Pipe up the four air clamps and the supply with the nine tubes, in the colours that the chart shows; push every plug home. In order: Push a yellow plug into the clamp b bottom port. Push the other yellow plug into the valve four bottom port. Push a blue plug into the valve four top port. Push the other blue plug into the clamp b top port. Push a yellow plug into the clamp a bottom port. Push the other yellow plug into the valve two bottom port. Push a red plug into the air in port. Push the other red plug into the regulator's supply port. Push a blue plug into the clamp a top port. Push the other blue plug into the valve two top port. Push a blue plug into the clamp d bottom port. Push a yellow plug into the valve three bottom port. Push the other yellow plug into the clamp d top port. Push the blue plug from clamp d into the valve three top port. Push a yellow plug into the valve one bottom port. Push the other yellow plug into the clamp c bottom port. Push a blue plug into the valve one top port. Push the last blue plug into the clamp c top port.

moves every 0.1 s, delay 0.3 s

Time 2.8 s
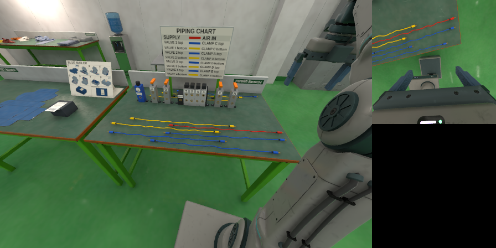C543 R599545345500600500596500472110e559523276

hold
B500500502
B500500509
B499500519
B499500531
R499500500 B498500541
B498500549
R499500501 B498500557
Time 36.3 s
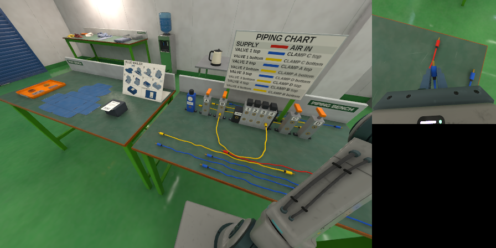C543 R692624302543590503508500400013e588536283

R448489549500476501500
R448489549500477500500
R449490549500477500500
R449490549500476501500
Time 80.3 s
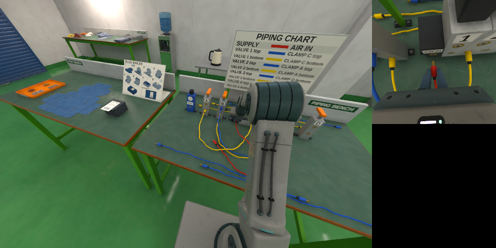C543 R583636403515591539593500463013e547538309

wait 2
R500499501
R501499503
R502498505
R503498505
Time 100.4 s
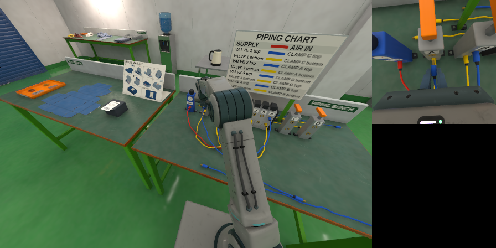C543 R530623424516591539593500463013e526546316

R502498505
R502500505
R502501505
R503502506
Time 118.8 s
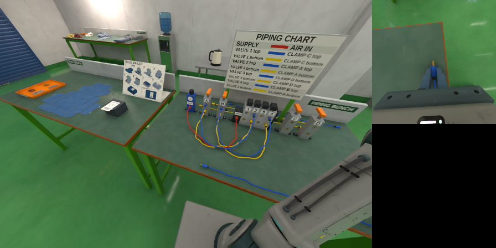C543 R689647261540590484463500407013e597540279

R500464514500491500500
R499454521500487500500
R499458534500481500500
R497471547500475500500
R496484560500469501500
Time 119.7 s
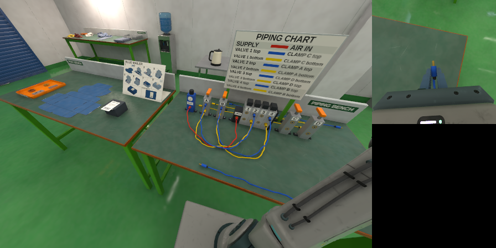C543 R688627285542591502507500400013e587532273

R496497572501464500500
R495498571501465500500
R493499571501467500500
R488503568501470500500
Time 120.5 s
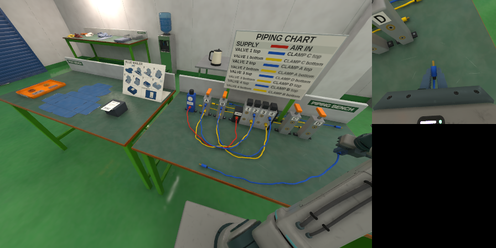C543 R683627341523591535584500446013e600543279

R499519530501496500500
R503517519
R503512511
R502505505
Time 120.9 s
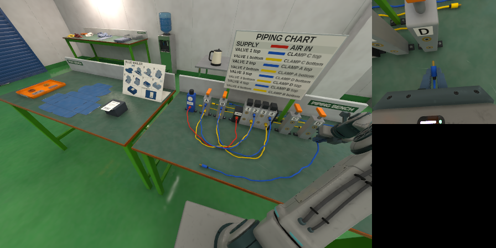C543 R678632360516591538593500462013e604550287

hold
hold
hold
hold
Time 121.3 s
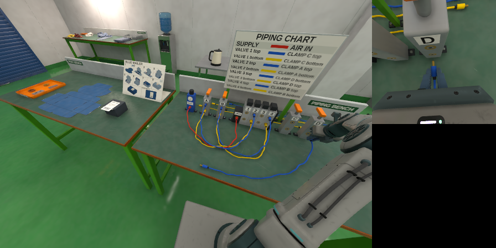C543 R679637364516591539593500463013e606553289

R501500501
R501499503
R501498504
R501497505
R502498505
R502501506
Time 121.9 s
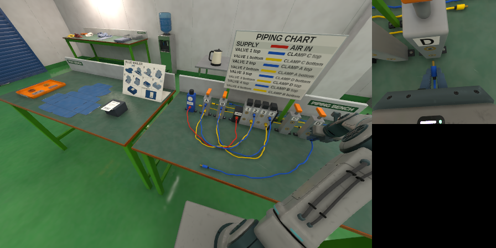C543 R679636365516591539593500463013e606554290

R503502505
R503502505
R503501505
R502500506
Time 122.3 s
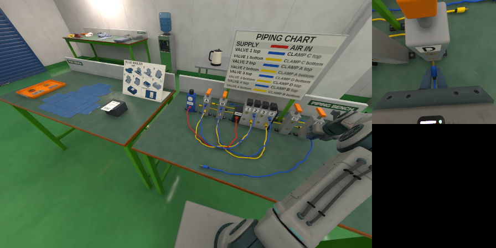C543 R680636367516591539593500463013e607556291

R502500506
R503500507
R504500508
R504500508
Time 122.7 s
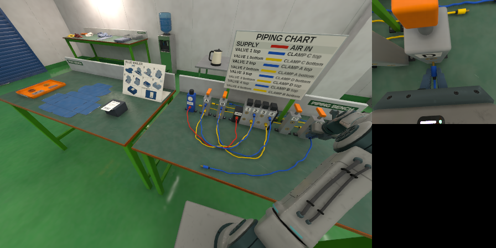C543 R681636369515591539593500463013e607557293

R504500509
R505500510
R505500511
R505499511501500499500
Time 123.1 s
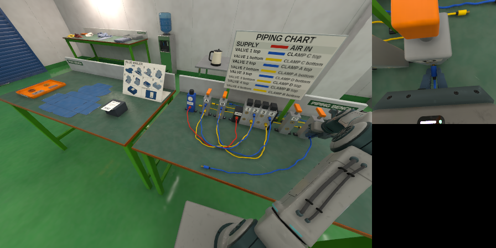C543 R682636371515591538593500463013e608559295

R506499513
R501501501501500499500
hold
hold
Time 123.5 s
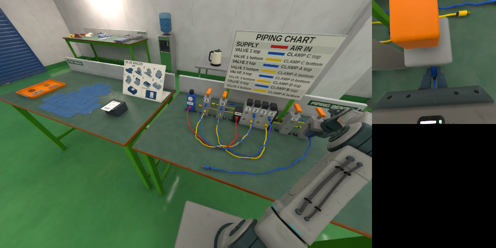C543 R682636372514592537593501464013e609562297

hold
hold
hold
R500500502502500499519
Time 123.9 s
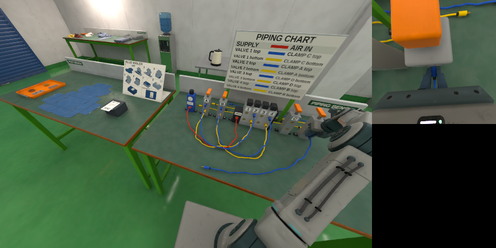C543 R682636371515591538593500463013e608560295

R500498500
R499493495
R496485490
R489474485
R481463480499500500500
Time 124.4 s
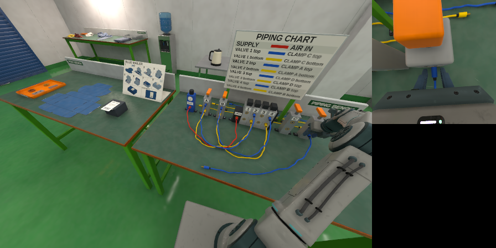C543 R682636371516591539593500463032e608558294

R468458476498499501500
R458459476497498501500
R449464478496497501500
R444469480496496502500
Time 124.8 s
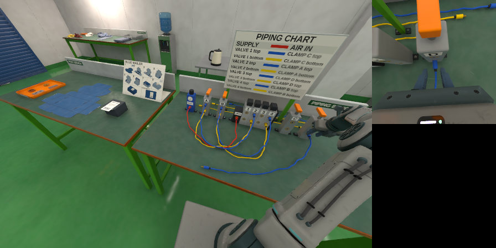C543 R676625365516591539593500463032e600547287

R439479483495496502500
R435487486495496502500
R431493488494495502500
R430495488494495502500
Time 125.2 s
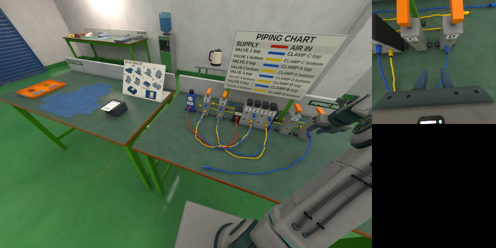C543 R656611356513593535594500467032e583532278

R431496488494495502500
R430495489494495502500
R430495489494495502500
R431495489494495502500
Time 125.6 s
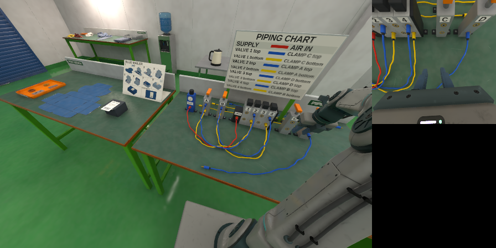C543 R629608351509595529596499473032e566524271

R430496489494496502500
R431495489494496502500
R432495488494495502500
R436496489494495502500
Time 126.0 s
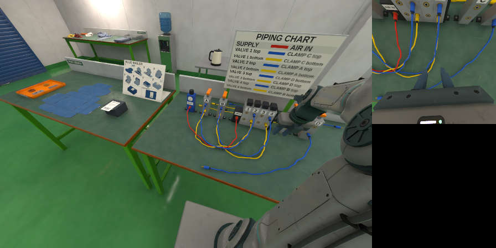C543 R602606347506597523598499479032e552519263

R449497491
R465498494497498501500
R483499497
hold
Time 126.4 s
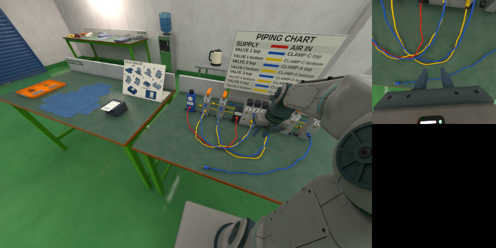C543 R576605342503599515599500485032e543518255

hold
hold
hold
R500499500
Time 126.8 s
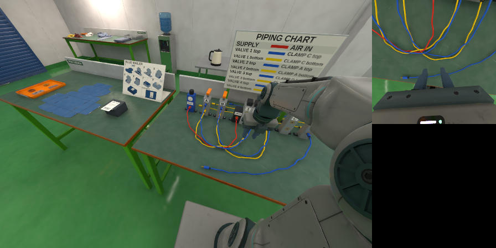C543 R569604341502599514599500486032e542518254

R500496500e499497500
R500491500e499491500
R500484500e500483501
R500478500e500478500
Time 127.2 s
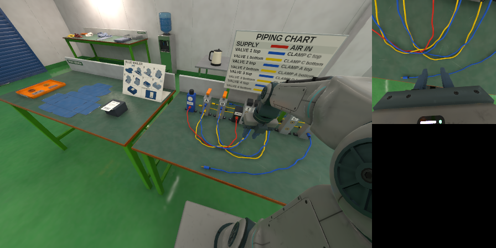C543 R569604341502599514599500486032e542518254

R500472500e499476499
R500471500e499477499
R500474500e500477500
R500478500e501477501
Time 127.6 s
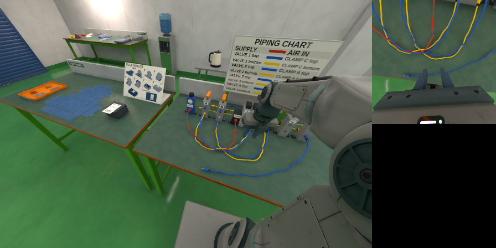C543 R569603341502599514599500486032e541518254

R500477500e500477500
R500478500e500477501
R500476500e500477500
R500478500e500477501
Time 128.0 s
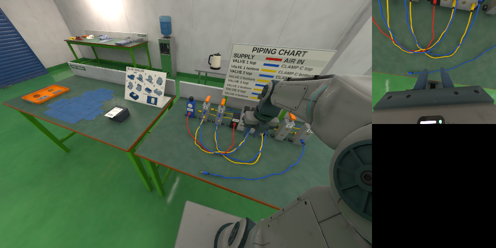C543 R569603341502599514599500486032e541518254

R500476500e500477500
R500477500e500477500
R500477500e500477500
R501479500e501477501
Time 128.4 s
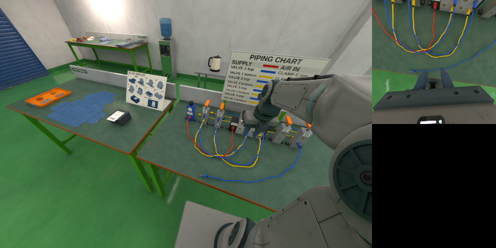C543 R569602341502599514599500486032e541518254

R500480500e501477501
R500484500e502478502
R500491500e501486502
hold
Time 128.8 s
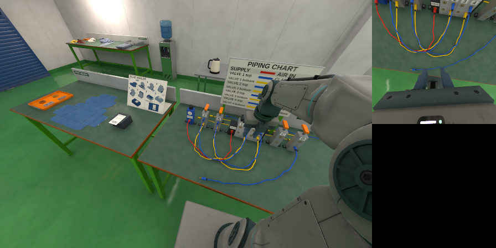C543 R569603341502599514599500486032e541518254

hold
hold
hold
hold
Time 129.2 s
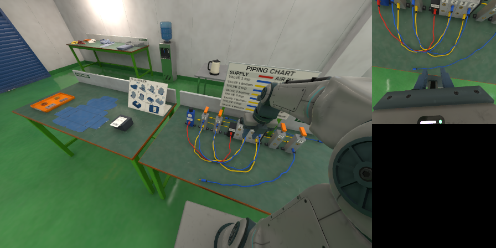C543 R569605341502599514599500486032e542518255

B500500499
B499500493
B497500483
B494500469
R501499499 B492500456
B490500444
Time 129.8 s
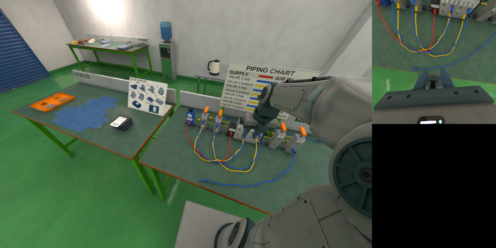C543 R569604341502599514599500486032e542518254

B489501435
R501500500 B488501427
B487501421
B486501417
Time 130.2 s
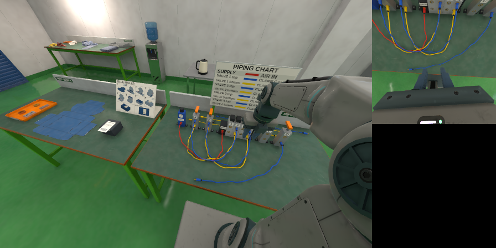C543 R569604341502599514599500486032e542518254

B485501415
B485501416
B486501418
B487501422
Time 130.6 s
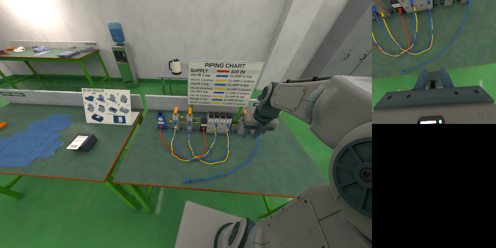C543 R570604341502599514599500486032e542518254

B488501429
B489501438
B491501448
B493500459
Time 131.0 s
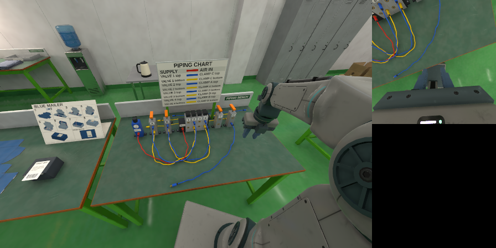C543 R570604341502599514599500486032e542518254

B495500472
R499500500 B497500486
R498500500 B503500494
B514500493
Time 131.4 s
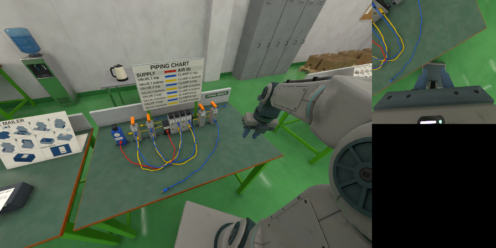C543 R570604341502599514599500486032e542518254

B528500486
B541499476
R502501502 B553499469
B561498465
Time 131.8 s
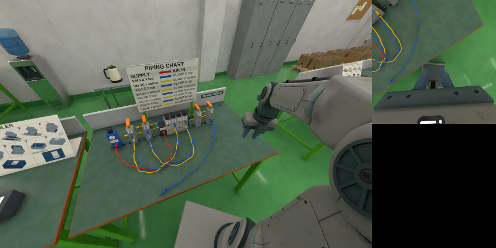C543 R569604342502599514599500486032e542518257

B567498464
B568498462
B567498464
B561498466
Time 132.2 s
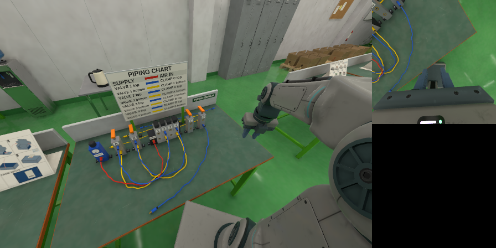C543 R569604341502599514599500486032e543518258

B554498470
B543499477
B530499485
B515500493
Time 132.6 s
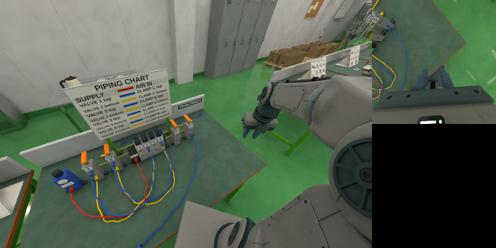C543 R569604341502599514599500486032e542518256

B506500503
R499499498 B504500517
B508500532
R499500502 B513500546
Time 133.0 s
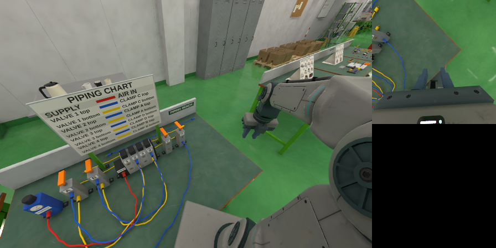C543 R569604341502599513599500486032e542518254

B517500558
R499500500500499500500 B520501568
B522501576
B523501581
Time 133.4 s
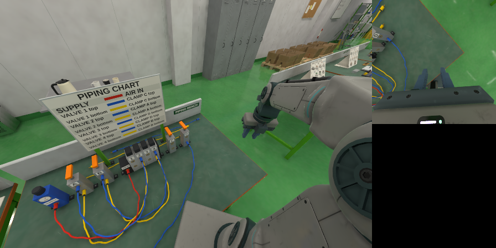C543 R569604341502599514599500486032e541518255

R500500501 B524502583
B524502583
B523502579
B521501571
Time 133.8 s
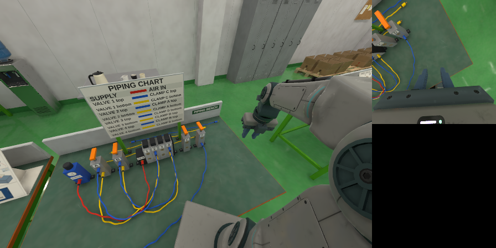C543 R569604341502599514599500487032e541518256

B518501562
B515501551
B511501538
B507500523
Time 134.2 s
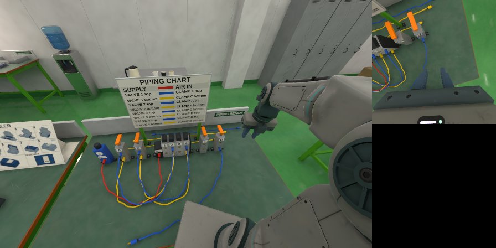C543 R569604342502599514599500487032e542518255

R501500499
R502500499500501500500
R501500499
hold
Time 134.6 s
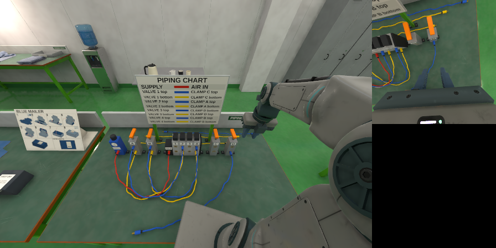C543 R569604341502599514599500487032e542518254

hold
R507506504497505500500
R516514508494511501500
R529525516489519503500
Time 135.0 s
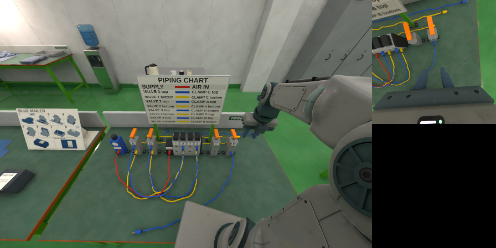C543 R569604341502599514599500486032e542518254

R538533520486525505500
R544539523485529507500
R546541524485530509497
R545540524485531510500
